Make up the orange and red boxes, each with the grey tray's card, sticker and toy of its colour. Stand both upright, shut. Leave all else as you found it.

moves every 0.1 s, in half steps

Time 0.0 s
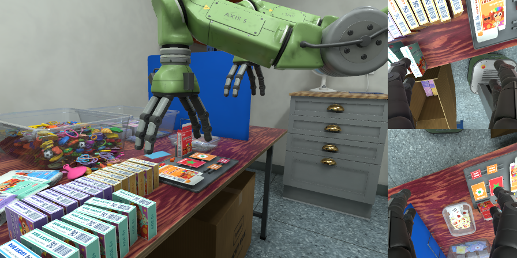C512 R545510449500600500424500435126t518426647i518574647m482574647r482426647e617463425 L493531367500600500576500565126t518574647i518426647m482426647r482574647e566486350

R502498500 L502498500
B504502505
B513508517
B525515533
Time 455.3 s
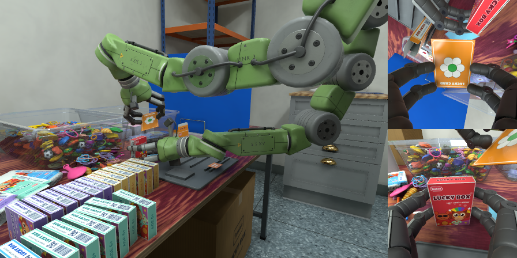C512 R460556428410519539540500592061t518461647i518538647m482539647r482461646e592533416 L465532447525579556404529503049t519532632i518467633m482468633r482532632e512496370

Rt500497500i500503500m500503500r500497500
Rm500502500r500498500
hold
hold
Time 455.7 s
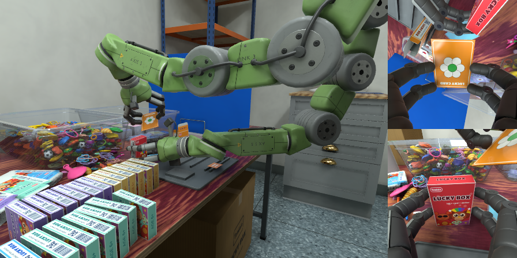C512 R460556428410519539540500592066t518459647i518541647m482541647r482459646e592533416 L465532447525579556404529503049t519532632i518467633m482468633r482532632e512496370

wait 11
Rt500495500i500506500m500506500r500494500
Rt500494500
hold
hold
hold
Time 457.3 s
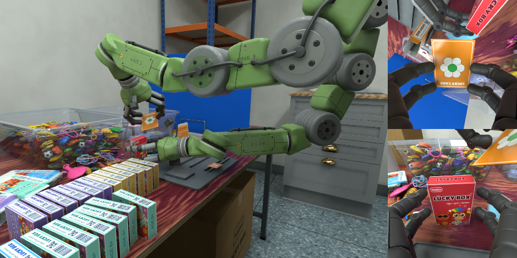C512 R460556428410519539540500592078t518453647i518547647m482546647r482454646e592533416 L465532447525579556404529503049t519532632i518467633m482468633r482532632e512496370

Rm500501500r500499500
R504498498
R510496496
R522490493
R534484487
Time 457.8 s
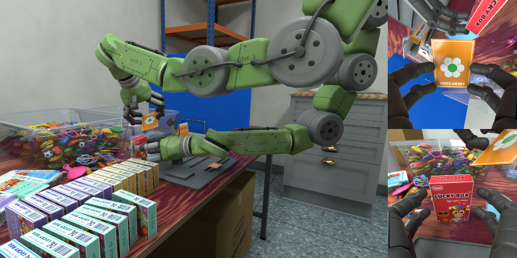C512 R463555427410520539540501592078t518453647i518547647m482547647r482453646e594533417 L465532447525579556404529503049t519532632i518467633m482468633r482532632e512496370

R542476483
R549470479
R544472481
R534476485
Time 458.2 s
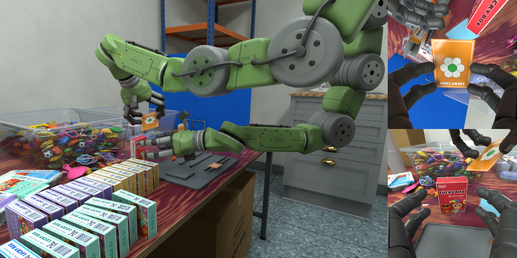C512 R472549423410520539540500592078t518453647i518547647m482547647r482453646e602534417 L465532447525579556404529503049t519532632i518467633m482468633r482532632e512496370

R522482491
hold
hold
hold
R502494500 L504494500
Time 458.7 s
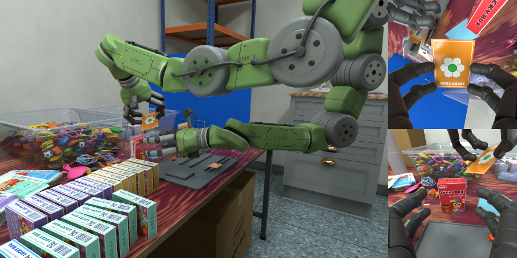C512 R474548422410520539540500592078t518453647i518547647m482547647r482453646e605534418 L465532447525579556404529503049t519532632i518467633m482468633r482532632e512496370

R502482500e500486500 L504482500e498488502
R502466500e500470500 L502466500e498472502
R502452500e500460500 L502452498e496458502
R502450500e500460500 L502450498e498456502
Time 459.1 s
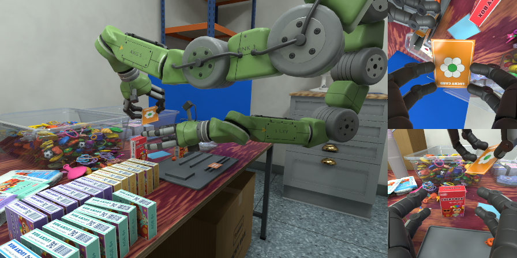C512 R474542422410519539540501592078t518453647i518547647m482547647r482453646e605529418 L465526447525579556404529503049t519532632i518467633m482468633r482532632e512491370

R502456500e498460500 L502454500e498458502
R502462500e500460500 L502460500e498460502
R502462500e500460500 L502462500e498460502
R502460500e500460500 L502460498e498460502
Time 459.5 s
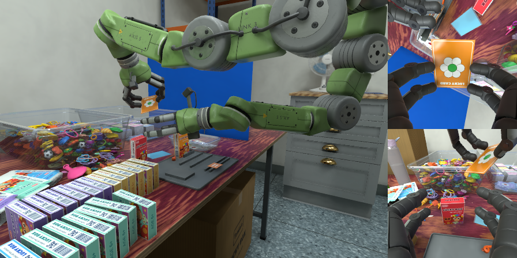C512 R474533422410520539540500592078t518453647i518547647m482547647r482453646e605521418 L465517447525579556404529503049t519532632i518467633m482468633r482532632e512483370

R502458500e500460500 L502460498e498460502
R502462500e500460500 L502464500e498460502
R502474500e498464500 L502474500e500466502
hold
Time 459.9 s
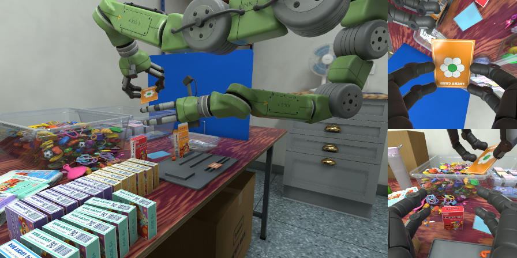C512 R474525422410519539540500592078t518453647i518547647m482547647r482453646e605513418 L465510447525579556404529503049t519532632i518467633m482468633r482532632e512475370

hold
hold
hold
R502498498
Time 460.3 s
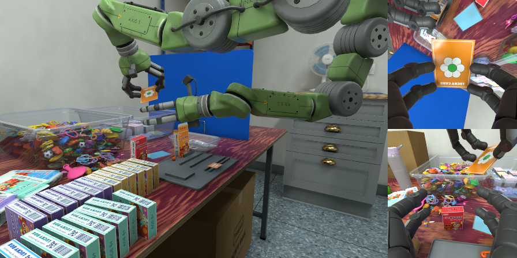C512 R474525422410520539540500592078t518453647i518547647m482547647r482453646e605512418 L465510447525579556404529503049t519532632i518467633m482468633r482532632e512474370

R508498500
R522496505498502494500
R542494511496504488500 L504498500500496500500
R568492518495508480500 L510498502498488502500
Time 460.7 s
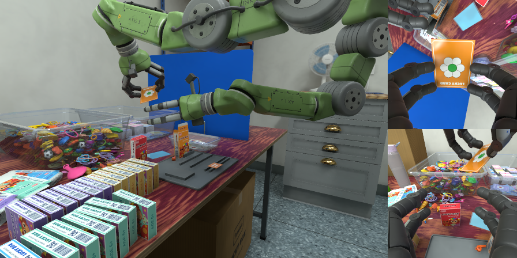C512 R478525423412524540541500591078t518453647i518547647m482547647r482453646e608512419 L465510447525579557404529502049t519532632i518467633m482468633r482532632e513475370

R589492524493510476500 L516500504498476504500
R599492530491512472500 L522500505496460504500
R599494538489512472500 L528502507496446504500
R593498550489510474500 L530502509496438506500
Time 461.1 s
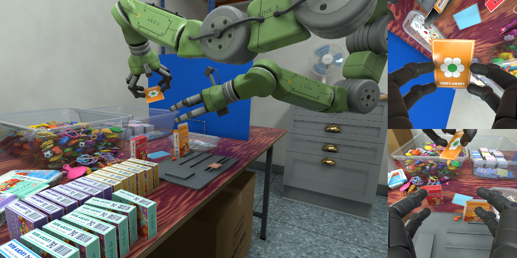C512 R498524430421543544548497588078t518453647i518547647m482547647r482453646e621510422 L468510448507581559407526475049t519532632i518467633m482468633r482532632e523482367

R586504564489508478500 L532502511496434508500
R578508574487506480500 L532502513496434508500
R574512580486504482500 L532504513496434506500
R570512582484504482500 L530504513496434506500
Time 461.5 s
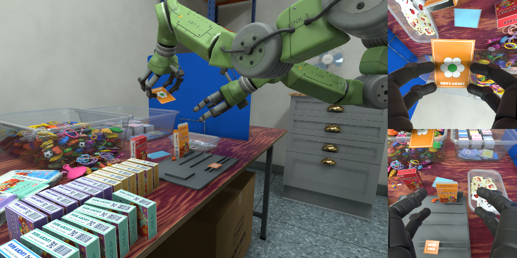C512 R515527445430559541550499586078t518453647i518547647m482547647r482453646e634507421 L474511451475582551428520433049t519532632i518467633m482468633r482532632e537488365

R564508584483504476500 L530504511496436508500
R554500583479504465500 L530506509500444514500
R540494583475502457500 L528510507505458524500
R528490583469502447500 L528514503511478538500
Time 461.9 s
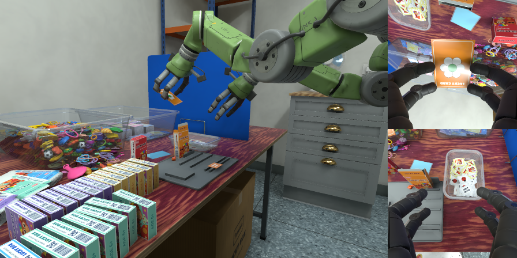C512 R527528462447579532552500586078t518453647i518547647m482547647r482453646e627505415 L479512453449578537458515410049t519532632i518467633m482468633r482532632e546490367

R514482582467500443500 L528518499515494548500
R494474578469500447500 L528520495517506556500
R474468573473502453500 L528520495516512560500
R456462569477502459500 L526520495516514560500
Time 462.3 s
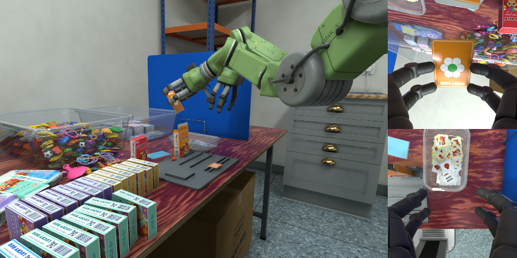C512 R528525479480597511552501586078t518453647i518547647m482547647r482453646e598495432 L484516453425549544453508412049t518532632i518467633m482468633r482532632e556501354

R448462563481500466500 L524522495517512556500
R457470545487500476500 L520526497513510544500
R473482525492500486500 L514526496507508528500
R490492510496500494500 L508518496504504514500
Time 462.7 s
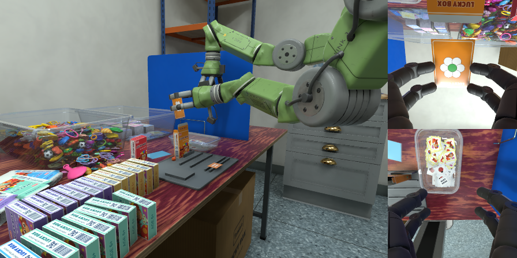C512 R519519489499600500552501585078t518453647i518547647m482547647r482453646e580479446 L488520453418520553445500416049t519532632i518467633m482468633r482532632e560507345

L504512496
hold
L500500498500500502500
hold
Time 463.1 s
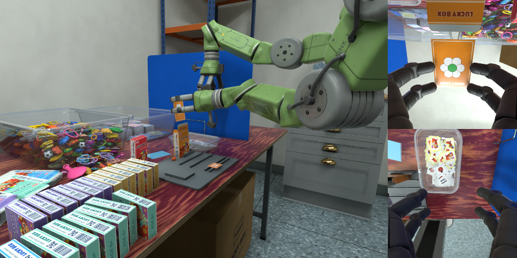C512 R519518489500600499552501585078t518453647i518547647m482547647r482453646e579479446 L489521453418517554445499416049t519532632i518467633m482468633r482532632e560508345

hold
hold
hold
L500498496
L500498496
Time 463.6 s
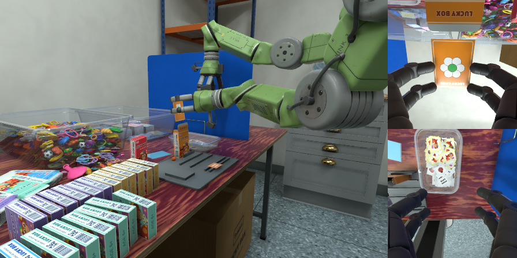C512 R519518489500600499552501585078t518453647i518547647m482547647r482453646e579479446 L488521453418517554445499416049t519532632i518467633m482468633r482532632e560508345

hold
hold
L500504498500500498500
L498512498
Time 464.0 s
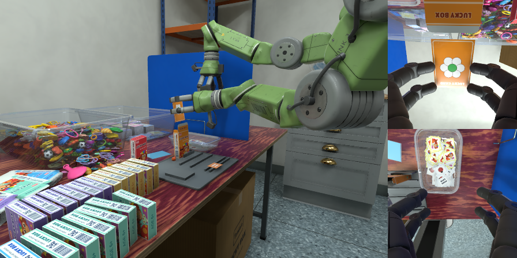C512 R519518489500600499552501585078t518453647i518547647m482547647r482453646e579479446 L488522453418518554445500416049t519532632i518467633m482468633r482532632e560508344

L498518500
L500522500498500498500
L500520498
L500516496
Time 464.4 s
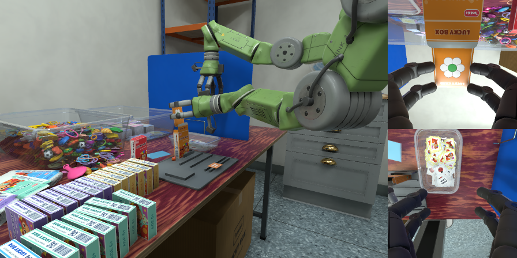C512 R519518489500600499552501585078t518453647i518547647m482547647r482453646e579479446 L488527453418519554445499416049t518532632i518467633m482468633r482532632e560508345

L502506498
L502500498
hold
hold
L502502498
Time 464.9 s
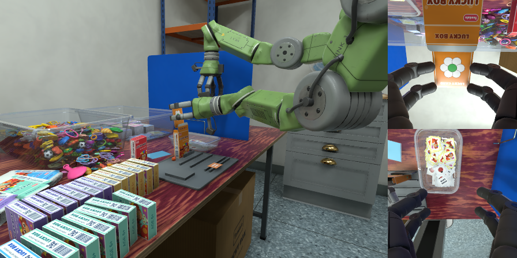C512 R519518489500600499552501585078t518453647i518547647m482547647r482453646e579479446 L488527453418519554445499416049t518532632i518467633m482468633r482532632e560509345

L502506498
L502514498
L502520498
L502524498
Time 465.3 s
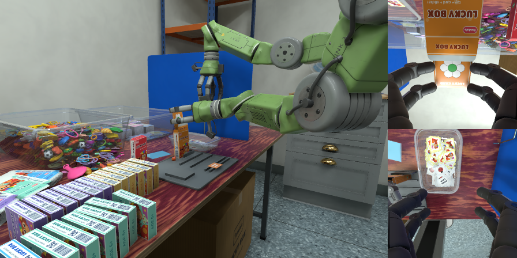C512 R519518489500600499552501585078t518453647i518547647m482547647r482453646e579479446 L488531453418519554445499416049t519532632i518467633m482468633r482532632e560509345

L502524498
L502518498
L502512498
hold
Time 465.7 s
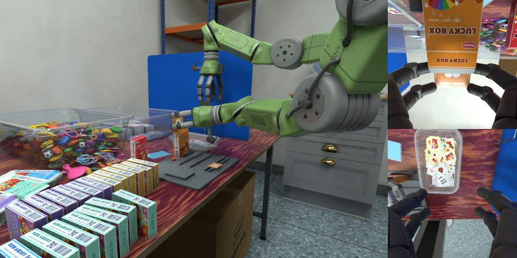C512 R519518489500600499552501585078t518453647i518547647m482547647r482453646e579479446 L488535453418519554445499416049t518532632i518467633m482468633r482532632e560510346

L502502498
hold
hold
L500498498
Lt500499504i500503502m500503502r500498503
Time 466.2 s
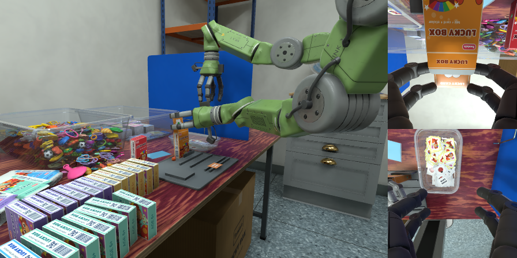C512 R519518489500600499552501585078t518453647i518547647m482547647r482453646e579479446 L488535452418519554445499416049t518532632i518467633m482468633r482532632e560510346

Lt500504510i500496508m500496508r500505509
Lt500508510i500492510m500492510r500509511
Lt500509507i500490508m500490508r500510508
Lt500506503i500494504m500494504
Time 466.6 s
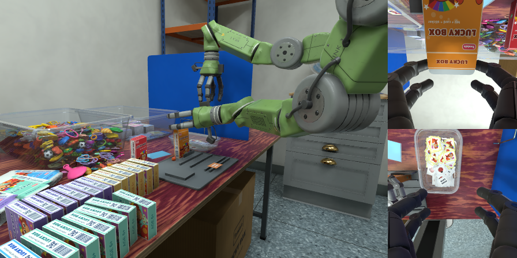C512 R519518489500600499552501585078t518453647i518547647m482547647r482453646e579479446 L488535452418519554445499416065t519540643i518459643m482459643r482541643e560510346

Lt500505502i500498502
Lt500502501
Lt500500499
Lt500499499
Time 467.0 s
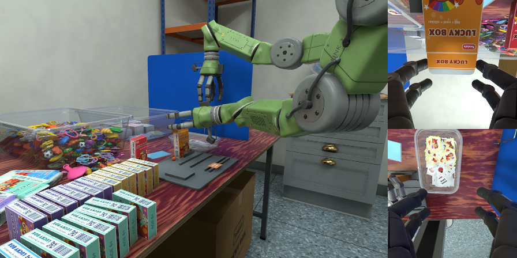C512 R519518489500600499552501585078t518453647i518547647m482547647r482453646e579479446 L488535452418519554445499416068t519542644i518458644m482458643r482542644e560510345

hold
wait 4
L502490498
L502480498
L508468494
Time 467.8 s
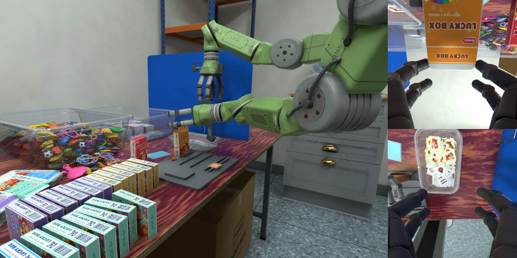C512 R519518489500600499552501585078t518453647i518547647m482547647r482453646e579479446 L488532452418519554445499416068t519542644i518458644m482458643r482542644e560509345

L516460488
L522466485
L522474485
L514486490
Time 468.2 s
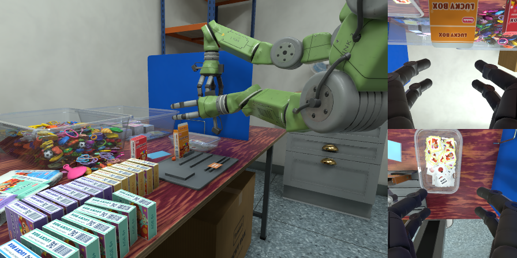C512 R519518489500600499552501585078t518453647i518547647m482547647r482453646e579479446 L493526450418519554445499417068t519542644i518458644m482458643r482542644e561509341

L506494496
hold
hold
hold
Lt500505502i500495502m500495502r500504502
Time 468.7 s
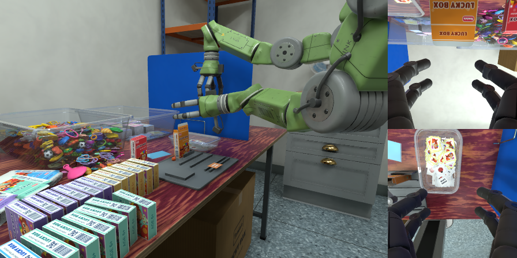C512 R519518489500600499552501585078t518453647i518547647m482547647r482453646e579479446 L493526450418519554445499416068t519542644i518458644m482458643r482542644e561509341

Lt500515504i500485504m500485504r500515504
Lt500522504i500475503m500476504r500524504
Lt500524501i500474500m500475501r500525501
Lt500515500i500482499m500482499r500518499
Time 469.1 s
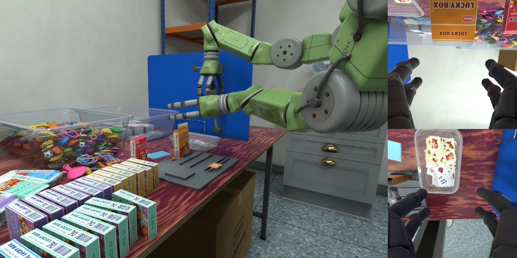C512 R519518489500600499552501585078t518453647i518547647m482547647r482453646e579479446 L493526450418519554445499416113t519564648i518435648m482435648r482565648e561509341

Lt500511498
hold
Lt500502499
L502500496t500494500i500503500m500503500r500497500
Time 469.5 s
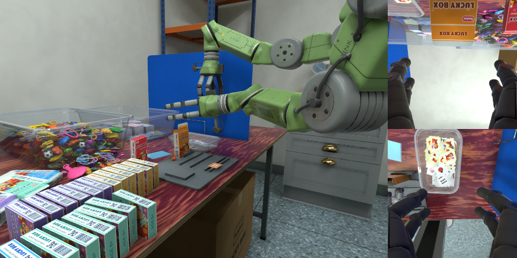C512 R519518489500600499552501585078t518453647i518547647m482547647r482453646e579479446 L493526450418519554445499416126t519575646i518426647m482426646r482574646e561509341

L508500490490504498500t500486500i500509500m500509500r500491500
L516502482478508495500i500512500m500512500r500488500
L527504473462514491500t500491500i500511500m500512500r500488500
L539506463448518487500t500494500i500511500m500512500r500489500
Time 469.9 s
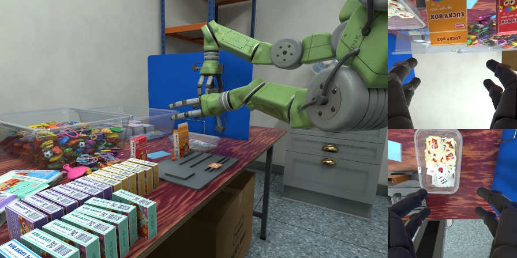C512 R519518489500600499552501585078t518453647i518547647m482547647r482453646e579479446 L496527446422530554440488421107t519560647i518438647m482438647r482562647e562507337

L547506457438524482500i500511500m500512500r500488500
L551508455432526480500t500496500i500511500m500512500r500488500
L549512455432530480500t500495500i500511500m500512500r500489500
L545516459432532480500t500493500i500511500m500512500r500488500
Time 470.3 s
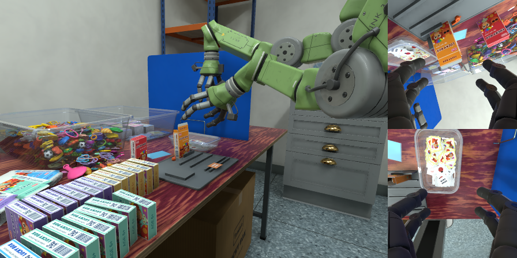C512 R519518489500600499552501585078t518453647i518547647m482547647r482453646e579479446 L507530437438563546424465445088t519555647i518451647m482452647r482548647e563501334

L537526463438538480500t500492500i500511500m500512500r500488500
L529534467445546479500t500491500i500511500m500512500r500488500
L521544471451552477500t500491500i500512500m500512500r500488500
L517548474457556475500t500491500i500512500m500510500r500489500
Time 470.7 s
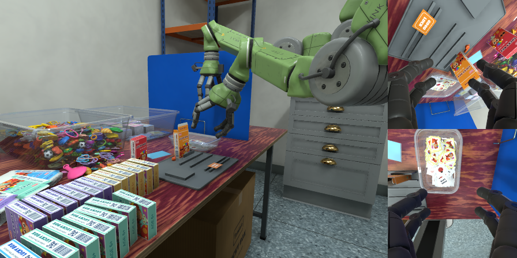C512 R519518489500600499552501585078t518453647i518547647m482547647r482453646e579479446 L514538430461587531408463488065t519544647i518463647m482466647r482535647e562497338

L515550474459560473500t500491500i500505500m500505500r500495500
L515550476459560473500t500488500i500505500m500504500r500496500
L514548480461556475500t500495500m500502500
L514546482465550477500t500492498i500517496m500515496r500484496
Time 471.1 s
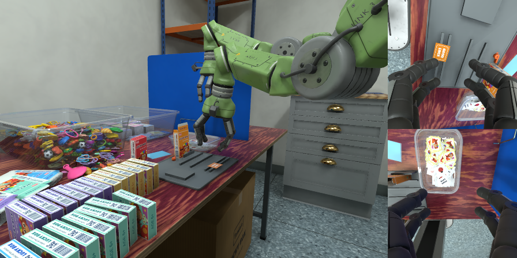C512 R519518489500600500552501585078t518453647i518547647m482547647r482453646e579479446 L518549424489598514408485537045t519532647i518471647m482472647r482528647e558496347

L510534484472538483500t500498500i500502500m500501500r500499500
L508522488482526490500t500495500i500506499m500505499r500495499
L504510492492512494500t500498501i500493502m500493502r500507502
L502502496i500495501r500505501
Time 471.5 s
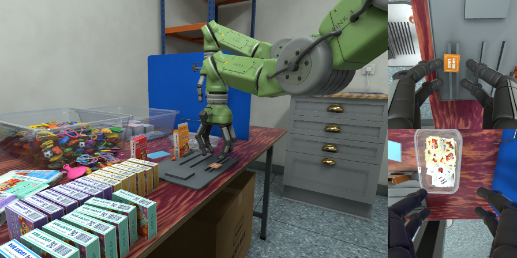C512 R519518489500600499552501585078t518453647i518547647m482547647r482453646e579479446 L519555422500600500418500557034t519528646i518477646m482477646r482523646e554495353

L500498500500500500500
L500498500i500498500m500498500
L500500498
L500510498
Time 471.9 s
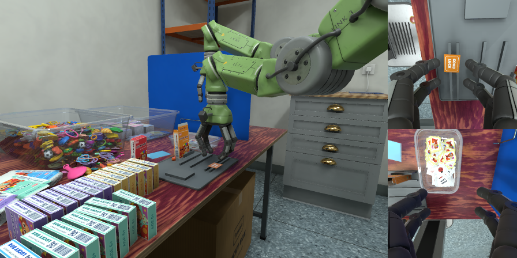C512 R519518489500600499552501585078t518453647i518547647m482547647r482453646e579479446 L519555422500600500418500557039t519527647i518473647m482473647r482527647e554495353

L500520498500502502500
L498526496
L498524496
L500516496
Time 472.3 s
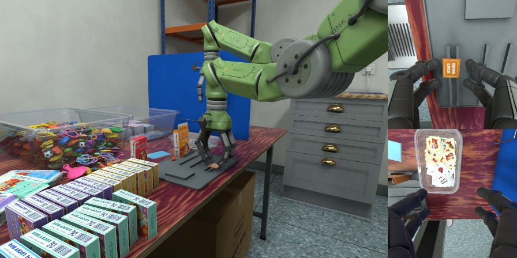C512 R519518489500600499552501585078t518453647i518547647m482547647r482453646e579479446 L519560421500600500418500557039t519527647i518473647m482473647r482527647e554496353

hold
hold
hold
L502502498
L502506498
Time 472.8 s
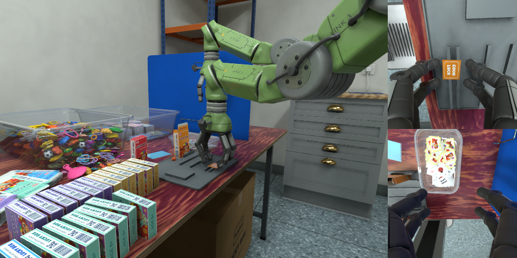C512 R519518489500600499552501585078t518453647i518547647m482547647r482453646e579479446 L519561421499600500418500557039t519527647i518473647m482473647r482527647e554497353

L502510498
L500514498
L500512500
L500506500
